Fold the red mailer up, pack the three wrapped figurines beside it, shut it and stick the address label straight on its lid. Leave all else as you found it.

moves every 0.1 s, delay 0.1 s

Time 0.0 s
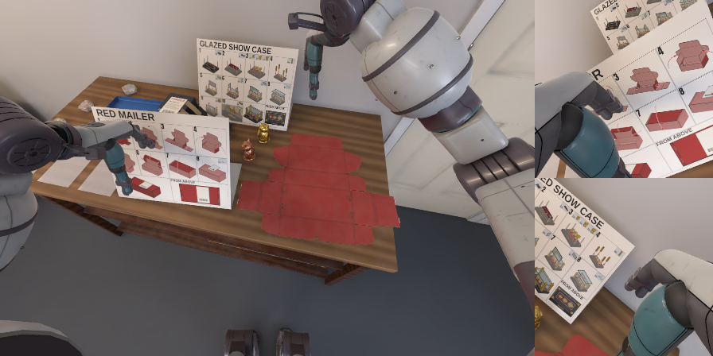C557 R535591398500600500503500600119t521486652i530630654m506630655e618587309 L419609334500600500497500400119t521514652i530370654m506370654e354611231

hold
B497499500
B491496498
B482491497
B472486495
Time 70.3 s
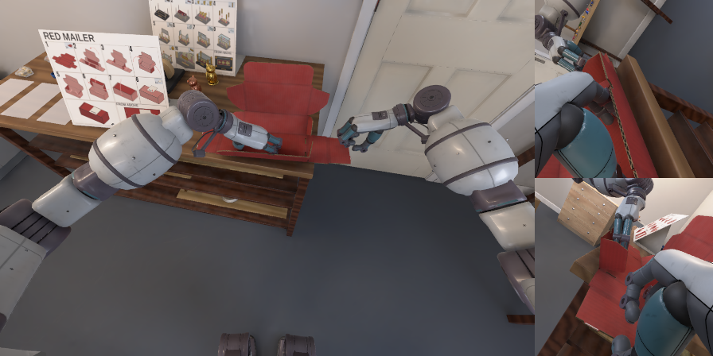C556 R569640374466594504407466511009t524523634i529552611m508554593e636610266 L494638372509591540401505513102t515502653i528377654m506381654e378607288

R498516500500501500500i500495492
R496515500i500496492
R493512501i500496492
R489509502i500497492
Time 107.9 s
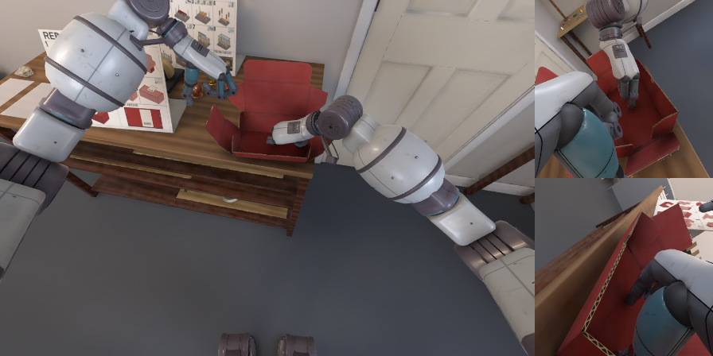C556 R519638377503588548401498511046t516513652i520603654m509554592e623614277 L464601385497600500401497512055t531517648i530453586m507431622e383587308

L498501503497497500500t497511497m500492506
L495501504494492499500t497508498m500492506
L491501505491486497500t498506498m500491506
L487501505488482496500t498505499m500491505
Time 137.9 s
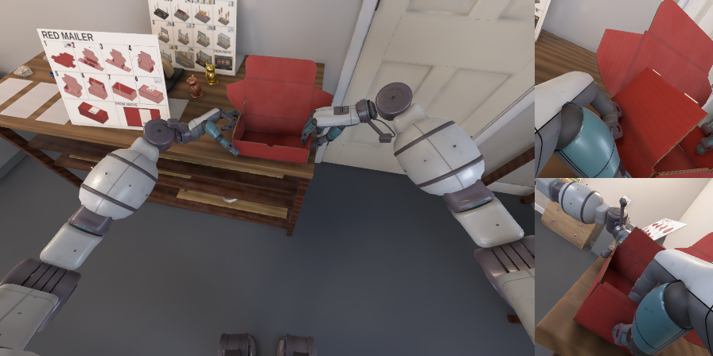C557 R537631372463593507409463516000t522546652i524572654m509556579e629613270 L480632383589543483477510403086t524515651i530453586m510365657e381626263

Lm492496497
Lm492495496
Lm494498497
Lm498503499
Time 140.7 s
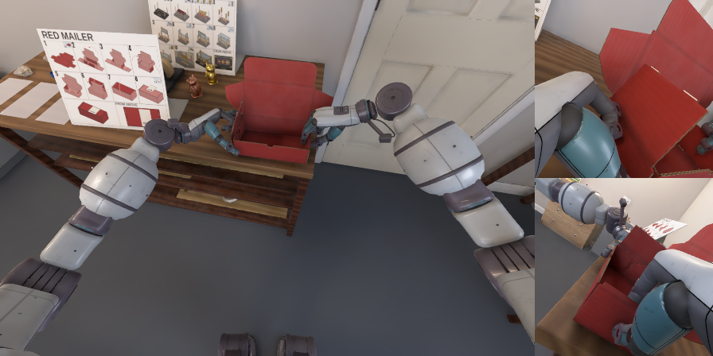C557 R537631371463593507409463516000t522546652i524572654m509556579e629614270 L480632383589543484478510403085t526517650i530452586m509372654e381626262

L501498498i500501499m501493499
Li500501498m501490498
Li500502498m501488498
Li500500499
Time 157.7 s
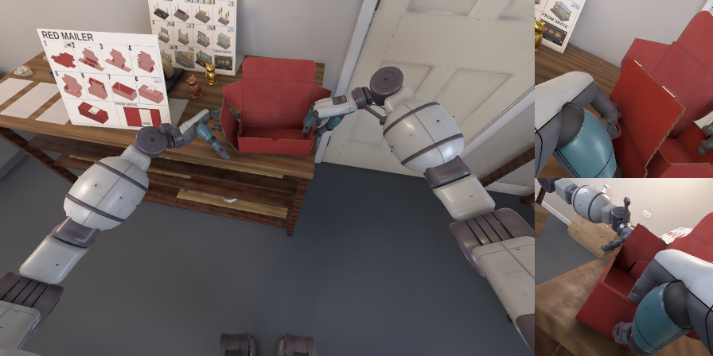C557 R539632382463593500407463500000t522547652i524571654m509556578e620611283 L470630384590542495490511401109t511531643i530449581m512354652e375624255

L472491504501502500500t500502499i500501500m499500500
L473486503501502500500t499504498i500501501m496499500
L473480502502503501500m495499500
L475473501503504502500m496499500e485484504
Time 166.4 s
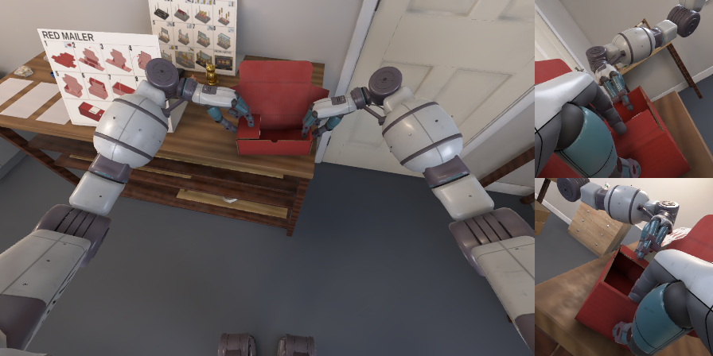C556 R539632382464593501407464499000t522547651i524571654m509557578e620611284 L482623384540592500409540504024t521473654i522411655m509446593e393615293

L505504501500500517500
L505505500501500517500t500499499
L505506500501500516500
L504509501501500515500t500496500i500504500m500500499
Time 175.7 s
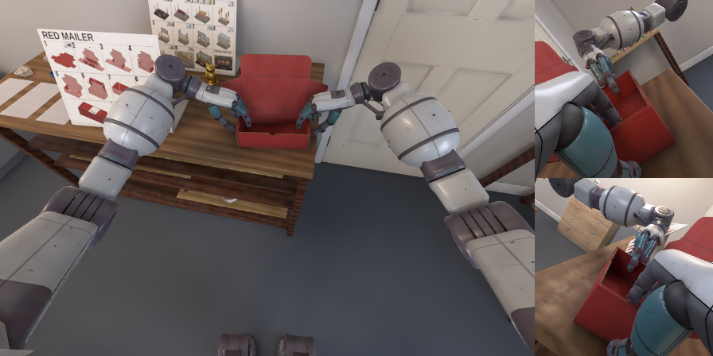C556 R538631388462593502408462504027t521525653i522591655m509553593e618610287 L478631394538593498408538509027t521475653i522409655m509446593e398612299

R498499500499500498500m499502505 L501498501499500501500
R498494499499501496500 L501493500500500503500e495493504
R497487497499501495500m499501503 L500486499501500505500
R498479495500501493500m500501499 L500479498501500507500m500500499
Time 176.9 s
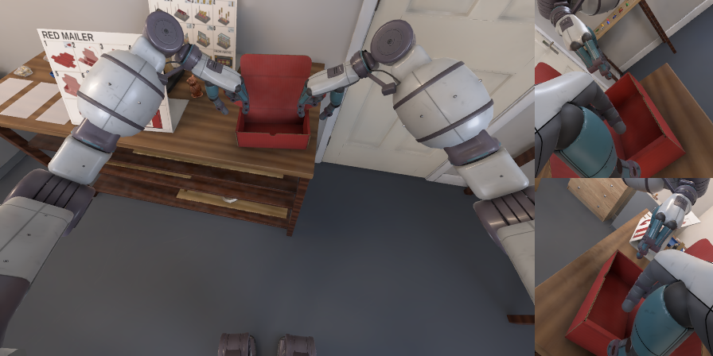C556 R538611383490598514401489507027t521525653i522591655m508554593e627597290 L476611390512598514401511510027t521475654i522410655m508446593e389601303

hold
hold
hold
hold
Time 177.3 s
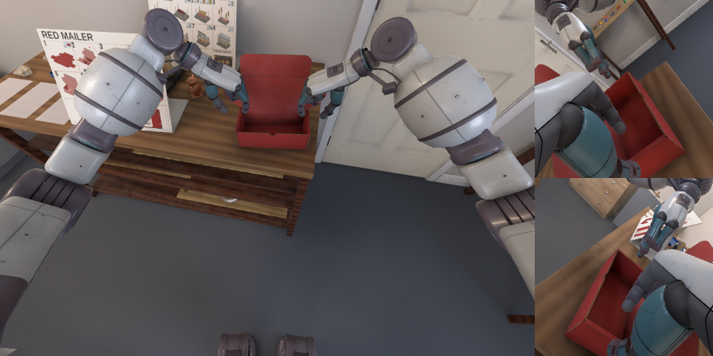C557 R538611383491598515401490507027t521525653i522591655m508554593e627597290 L476610390512598514401511510027t521475654i522410655m508446593e389601302

hold
L500500500
hold
L500499500
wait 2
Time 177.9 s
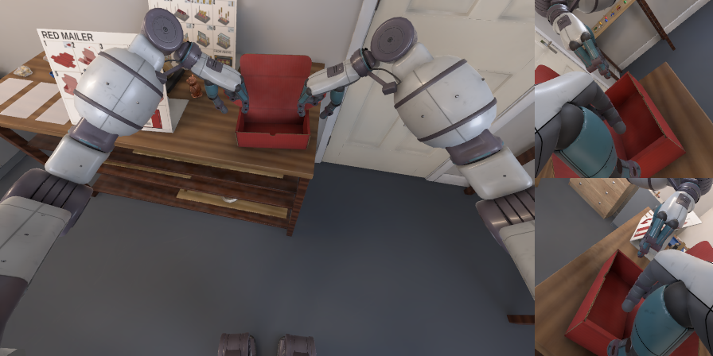C557 R538611383491598515401490507027t521525653i522591655m508554593e627597290 L476610390512598514401511510027t521475654i522409655m508446593e389601302

Li500499500
Lt500504500i500494501m500500504
Lt500516502i500484502m499495525
Lt500529501i501471500m498470551
Lt500532498i505473498m498442553
Lt500524496i503479497m499432534
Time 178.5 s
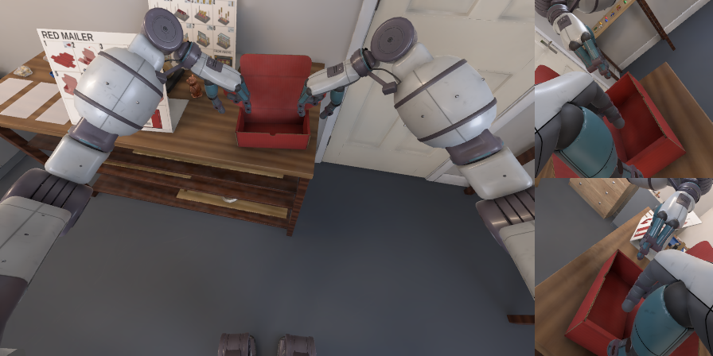C557 R538611383491598515401490507027t521525653i522591655m508554593e627597290 L476610390512598514401511510066t521496656i523387656m507432633e389601302

Li506488498
Lm500477501
Lm500492500
Lm500496500
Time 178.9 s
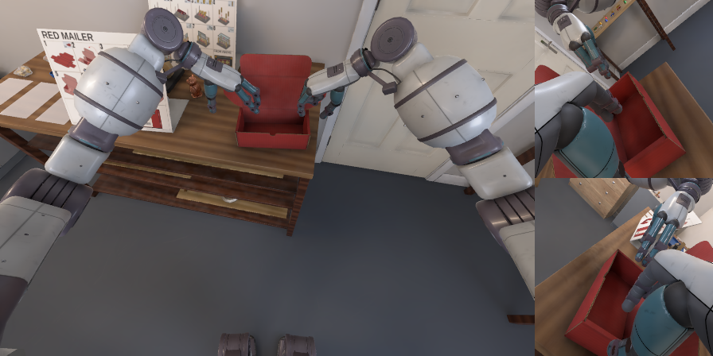C557 R538611383491598515401490507027t521525653i522591655m508554593e627597290 L476610390512598514401511510119t521513652i529371654m506372654e389601302

Rt500498501i500504501m500500502
Rt500487502i501511502m499503519
Rt500475501i503526501m498526547
Rt501472499i504532498m498553554
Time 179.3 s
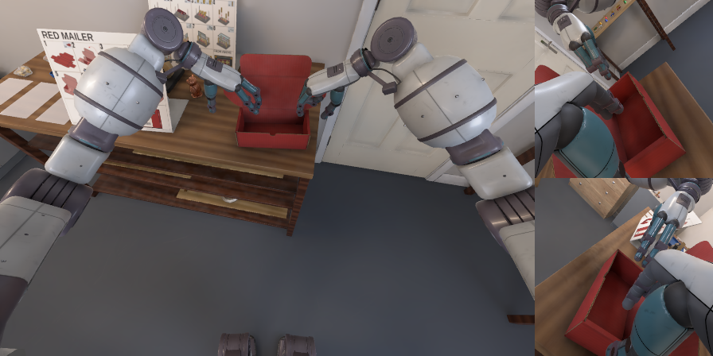C557 R538611383491598515401490507047t521513655i523603657m507558616e627597290 L476610390512598514401511510119t521514652i529372654m506370654e389601302

Rt501474497i506525497m499565540
Rt500483497i506514497m499550515
Rt500491498m500527502
Rm500512499
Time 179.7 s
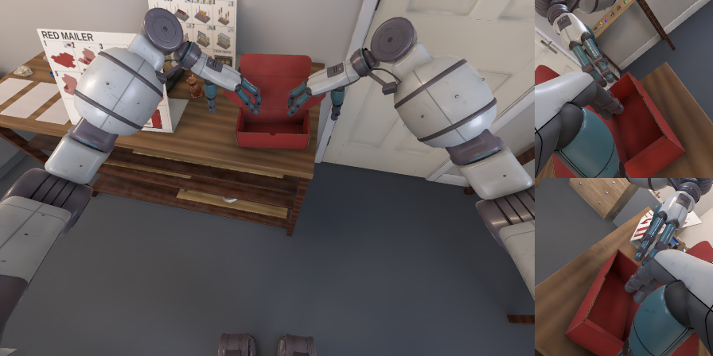C557 R538611383491598515401490507119t521487652i530629653m506625655e627597290 L476610390512598514401511510119t521514652i529372654m506370654e389601302

Ri500501500
hold
hold
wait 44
R503493498500503499500t500507501i500494501m500497500 L495494497500497500500t500493502i500502501m500502500
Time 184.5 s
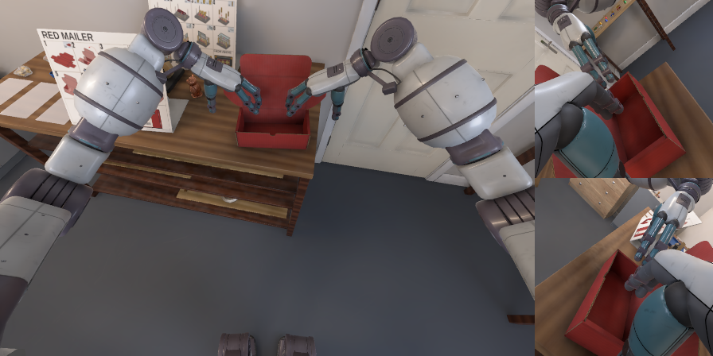C557 R538611383491598515401490507119t521486652i530630653m506630654e627597290 L476610390512598514401511510119t521514652i529372654m506370654e389601302

R505484496500507499500t500510501i500490501m500494500 L489487493500494501500t500490502i500506501m500506500
R508469492500512499500t500509501i500488501m500491500 L482476488500490501500i500509500m500509500
R511459489500516499500t500507500i500494500m500490500 L475469483500487501500t500495500i500510500m500510500
R514452488500518499500t500505500i500495500m500494500 L471463481500485501500t500497499i500503499m500505500
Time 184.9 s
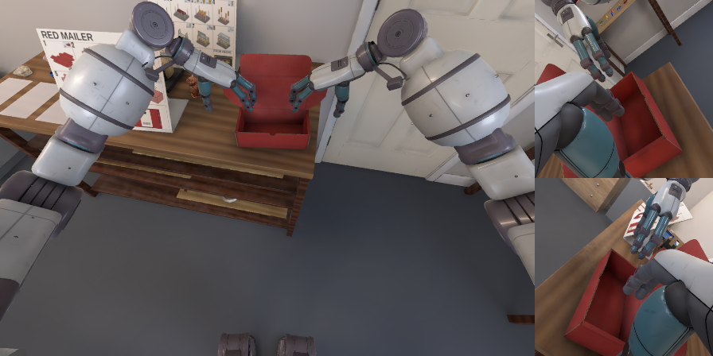C557 R541601380494599515402491520104t522496653i530618655m506623654e633593288 L470603386509598515400510499105t521504654i529380655m506377654e380598297

R515451487500520499500m500494500 L469461480500483501500t500497500i500503500m500505500
R516450487500520498500t500505500i500496500m500499500 L469461480500483501500t500499500i501500500m500501500
R515450487500520498500t500501500i500499500m500498500 L469461480500483501500t500495501i500504501m500503500
R514452489500519499500i500501500 L470463482500484502500t500499500i500501500
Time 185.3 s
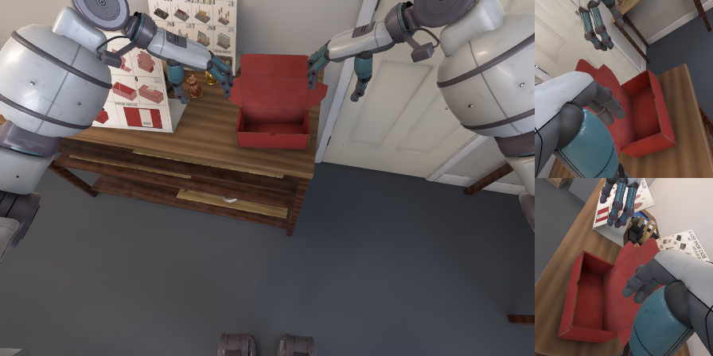C557 R548580375502599516413493548093t522502653i530614654m506617654e640583287 L457586378503598518404508474098t521502653i530384655m506382654e367591290

R513457490499518499500i500501500 L473466483499486502500t500498500i500501500m500501500
R509468492499513499500 L480475488499489501500t500494500i500504500m500502500
R506479495500508499500 L487483493500493500500t500501500i500499500m500501500
R503490498500504499500 L493492497500497500500t500499500i500501500m500502500
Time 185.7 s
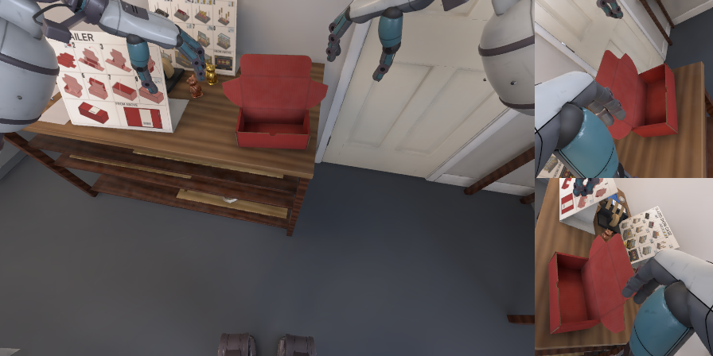C556 R553563371506599515426494567094t522501653i530615655m506616654e642575289 L446573371498598518411506456091t521497654i530387655m506384654e360584286

Lt500503500i500498500m499500500
hold
hold
hold
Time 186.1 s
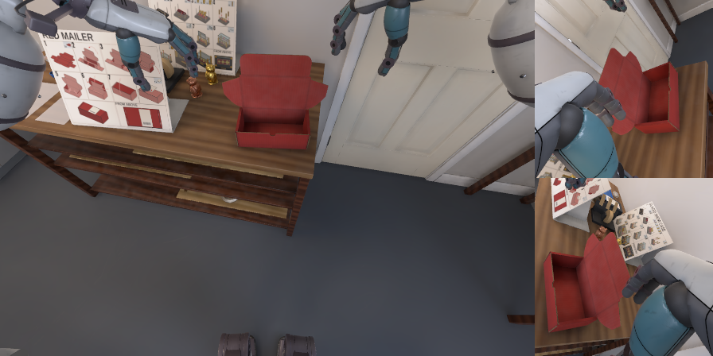C557 R554562370507599515428495569094t522501653i530615655m506616654e642575290 L445571371498598518411506454094t521499654i530385655m505385654e359584285

Lm501500500
B500502500
B501503500
B502504500
B502506500
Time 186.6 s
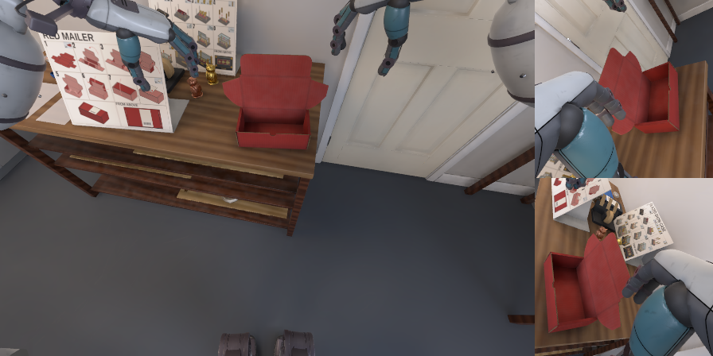C556 R554562371507599515427495569094t522501653i530615655m506616654e641575290 L445571371498598518411506454094t521500654i530385655m506385654e359584285

B502507500
R500500500 B502508500
B502509500
B503511500
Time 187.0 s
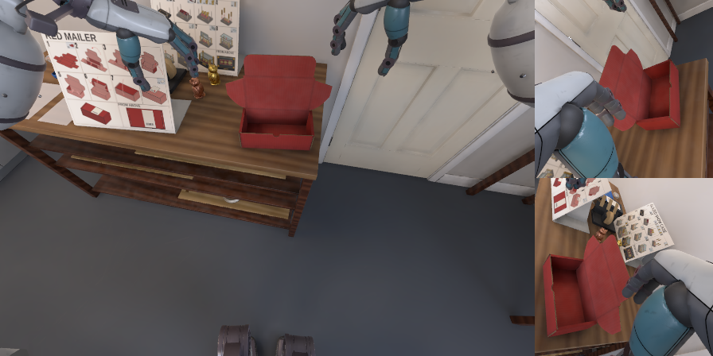C557 R554562371507599515427495569094t522501653i530615655m506616654e641575290 L445571371498598518411506454094t521500654i530385655m506385654e359584285

B503512500
B504513500
B504514500
B504515499
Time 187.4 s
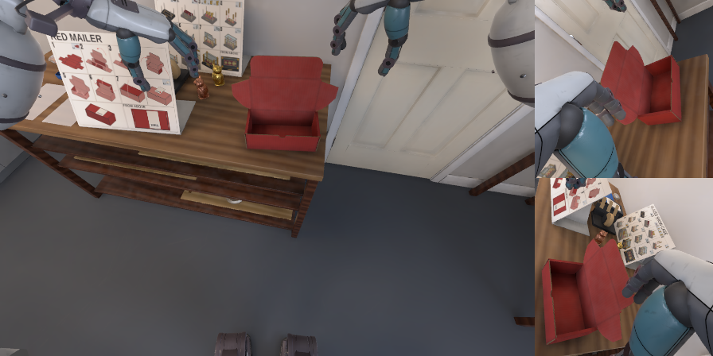C557 R554562371507599515427495569094t522501653i530615655m506616654e641575290 L445571371498598518411506454094t521500654i530385655m506385654e358584285

B504516499
B505517500
B505519500
B506520500
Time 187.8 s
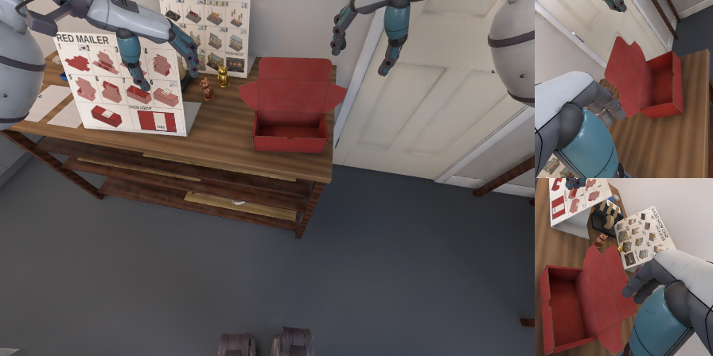C556 R554562371507599515427495569094t522501653i530615655m506616654e641575290 L445571371498598518411506454094t521500654i530385655m506385654e358584286

B506521500
B506522500
B506523499
B507524499
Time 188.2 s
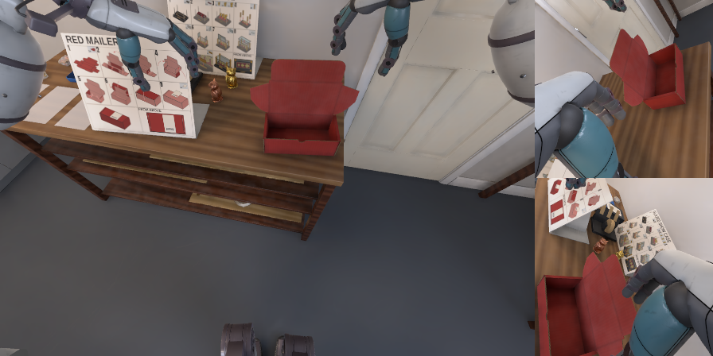C557 R554562371507599515427495569094t522501653i530615655m506616654e641575290 L445571371498598518411506454094t521500654i530385655m506385654e358584286

B507525500
B507526500
B507527500
B508528500
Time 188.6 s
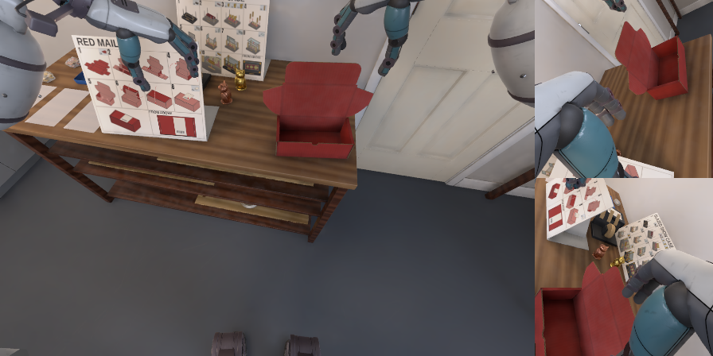C557 R554562371507599515427495569094t522501653i530615655m506616654e640575290 L445571371498598518411506454094t521500654i530385655m506385654e358584285

B508529500
B508530499
B509530499
B509531500
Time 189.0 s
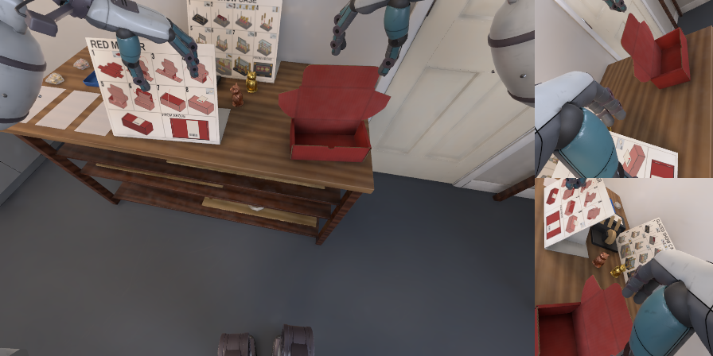C557 R554562371507599515427495569094t522501653i530615655m506616654e640575290 L445571371498598518411506454094t521500654i530385655m506385654e358584286

B509532500
B509533500
B509534500
B509535500
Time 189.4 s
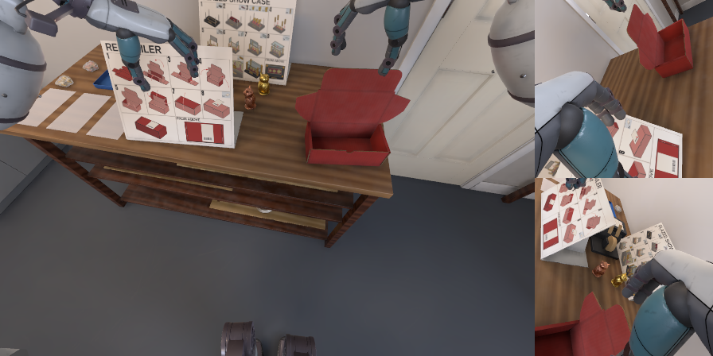C557 R554562371507599515427495569094t522501653i530615655m506616654e640575290 L445571371498598518411506454094t521500654i530385655m506385654e357584286

B510535499
B510536499
B510537499
B510537500
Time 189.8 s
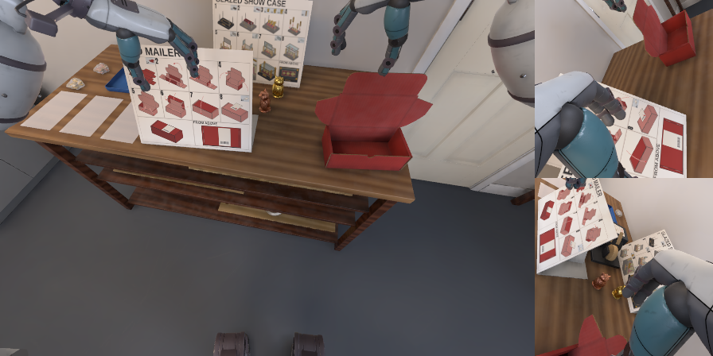C557 R554562371507599515427495569094t522501653i530615655m506616654e640575290 L445571371498598518411506454094t521500654i530385655m506385654e357584286

B511537500
B511538500
B511539499
B511539499
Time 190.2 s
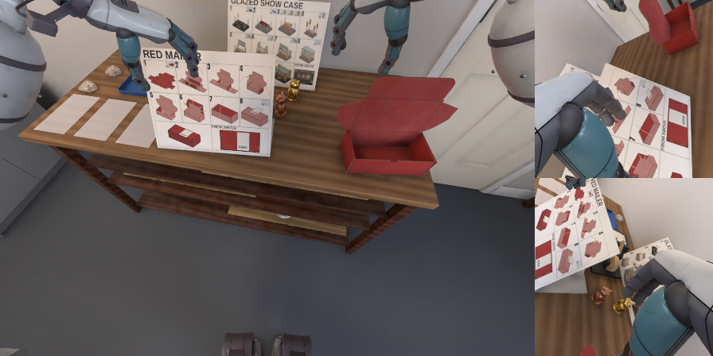C557 R554562371507599515427495569094t522501653i530615655m506616654e640575290 L445571371498598518411506454094t521500654i530385655m506385654e357584286

B511539500
B511540500
B511540499
B511540499
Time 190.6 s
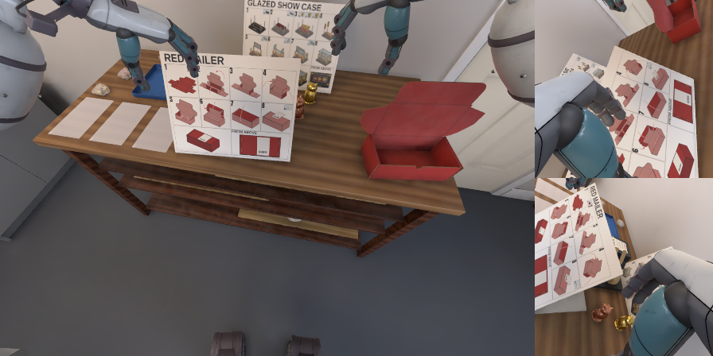C557 R554562371507599515427495569094t522501653i530615655m506616654e640575290 L445571371498598518411506454094t521500654i530385655m506385654e357584286

B511541500
B511541500
B511541499
B512541499
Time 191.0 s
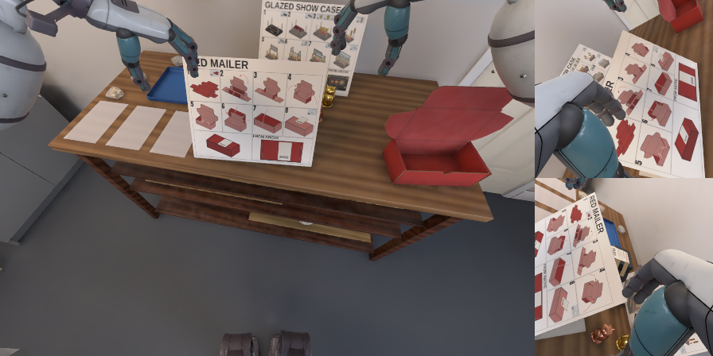C557 R554562371507599515427495569094t522501653i530615655m506616654e640575290 L445571371498598518411506454094t521500654i530385655m506385654e357584286

B512542500
B511542500
B511541500
L500500499 B512541499
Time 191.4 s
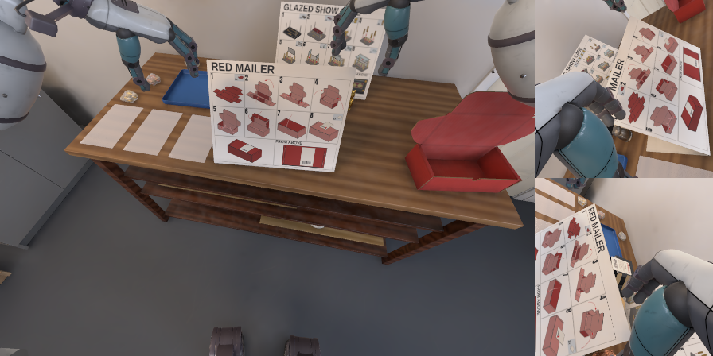C557 R554562371507599515427495569094t522501653i530615655m506616654e640575290 L445572371498598518411506454094t521500654i530385655m506385654e357584286

B512541499
B511541499
B511541500
B511542500
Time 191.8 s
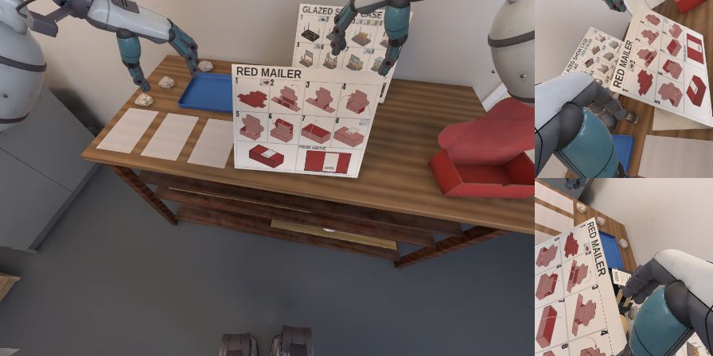C557 R554562371507599515427495569094t522501653i530615655m506616654e639575290 L445572371498598518411506454094t521500654i530385655m506385654e357584286

B512541500
B512541499
B511540499
B511540500
